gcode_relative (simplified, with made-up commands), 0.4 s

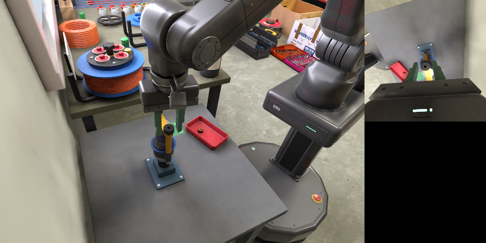R 607 -112 906, 0 0 -100, 93 -37 0, 36. Base. Camera 818 179 1265, -47 -55 -69, -78 62 4

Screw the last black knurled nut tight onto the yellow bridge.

G91 G1 X-0.2 Y0.3 Z0.1 A0.2 B0.2 C46.8 S36.4
